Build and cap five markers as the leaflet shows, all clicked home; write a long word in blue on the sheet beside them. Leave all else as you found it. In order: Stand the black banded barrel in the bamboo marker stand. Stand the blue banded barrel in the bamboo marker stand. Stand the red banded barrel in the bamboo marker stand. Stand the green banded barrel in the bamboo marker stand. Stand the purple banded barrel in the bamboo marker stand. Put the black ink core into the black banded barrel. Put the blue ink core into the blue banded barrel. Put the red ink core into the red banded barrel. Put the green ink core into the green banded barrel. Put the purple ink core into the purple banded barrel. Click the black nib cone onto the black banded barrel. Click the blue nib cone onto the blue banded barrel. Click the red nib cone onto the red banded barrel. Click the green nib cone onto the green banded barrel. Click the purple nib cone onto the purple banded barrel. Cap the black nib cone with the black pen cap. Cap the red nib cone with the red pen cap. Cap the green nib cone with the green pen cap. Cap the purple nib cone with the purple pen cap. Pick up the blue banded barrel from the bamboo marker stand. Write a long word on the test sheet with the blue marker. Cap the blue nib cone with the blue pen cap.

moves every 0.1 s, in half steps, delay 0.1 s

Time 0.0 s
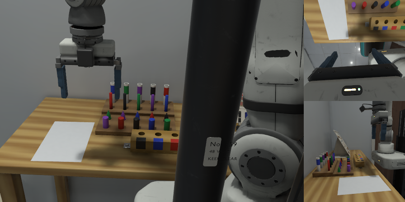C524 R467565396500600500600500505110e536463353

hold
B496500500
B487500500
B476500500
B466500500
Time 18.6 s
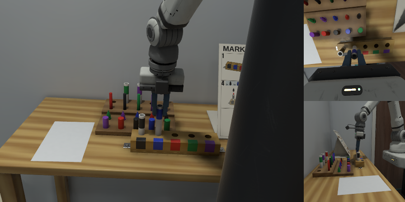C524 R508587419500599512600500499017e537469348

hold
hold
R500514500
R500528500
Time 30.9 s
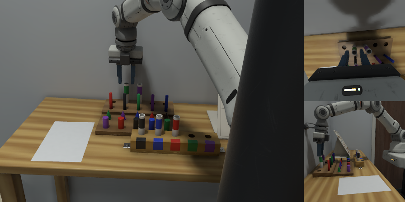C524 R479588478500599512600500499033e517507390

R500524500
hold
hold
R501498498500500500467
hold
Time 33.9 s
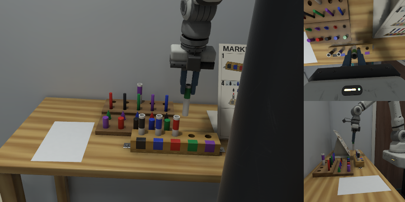C524 R528573424500599512600500499017e545465342

R518550481
R504538495
R501518498
hold
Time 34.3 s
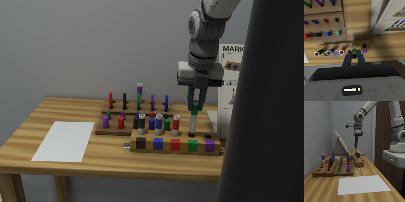C524 R532582419500599512600500499017e546465342

hold
R499500502
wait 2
R500502500
R499506497
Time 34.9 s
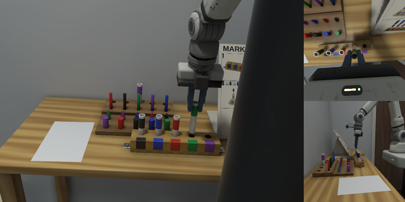C524 R532582420500599512600500499017e546466342

R499510497
R499510497
R501510498
R500508500
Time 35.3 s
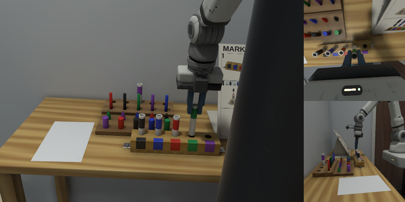C524 R532585419500599512600500499017e546466343

R500508500
R500510500
R500508500
hold
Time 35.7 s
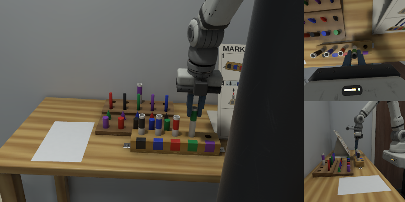C524 R532586419500599512600500499017e546466345

hold
R500514500
R501528498
R500534500
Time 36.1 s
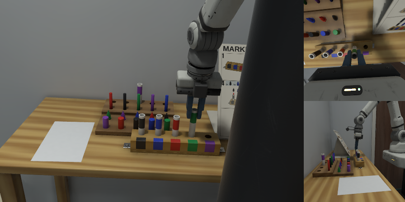C524 R532589419500599512600500499017e546467346

R500528500500500500514
R500516500
hold
hold
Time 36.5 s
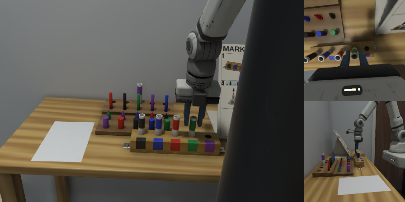C524 R532594419500599512600500499030e545468350

hold
hold
R500474500
R497450503
R483446523
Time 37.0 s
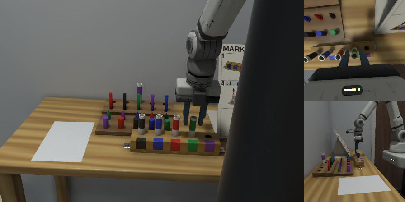C524 R532590419500599512600500499031e545467346

R466458551
R450476575
R442488585
R438494590
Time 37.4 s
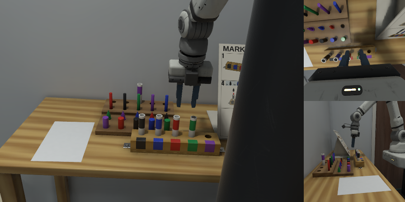C524 R525582429500599512600500499031e543469350

R437496592
R438496590
R438496590
R437496592
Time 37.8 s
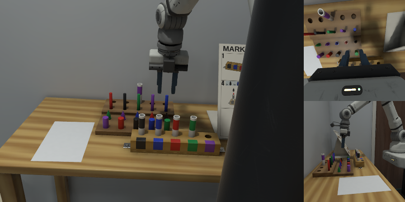C524 R512581448501599511600499499031e536477365

R439496592
R438496590
R440498584
R456512565
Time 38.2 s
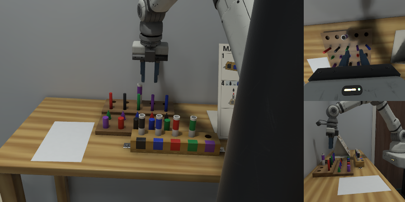C524 R498580468501599511600500499031e528490380

R474526541
R489522517
R496512505
hold
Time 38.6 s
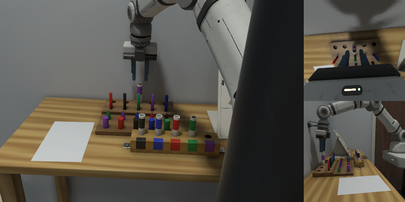C524 R491584478500599511600500499031e524501388

hold
hold
R501500498
hold
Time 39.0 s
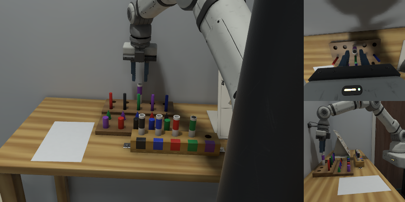C524 R491584478500599512600500499031e523501388

R500500500
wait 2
R501518498
R501538498
R501546498
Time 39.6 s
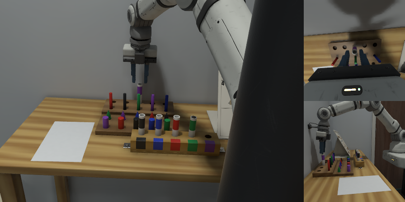C524 R491588478500599512600500499031e523502389

R500538500
R500520500
hold
R501500498
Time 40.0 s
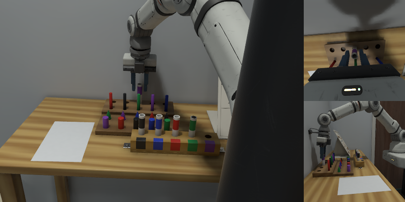C524 R491594478500599512600500499031e523504390

R501500498500500500469
hold
hold
hold
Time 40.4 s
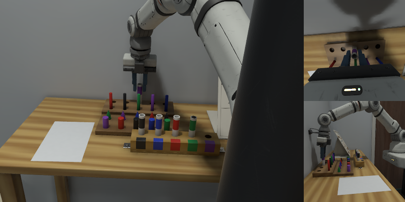C524 R491594478500599512600500499018e523504390

hold
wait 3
R500474500
R500446500
R500418500
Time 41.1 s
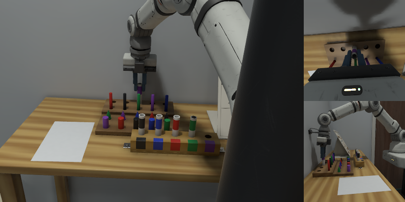C524 R491592478500599512600500499017e523503389

R506406496
R524414475
R545434451
R561464431
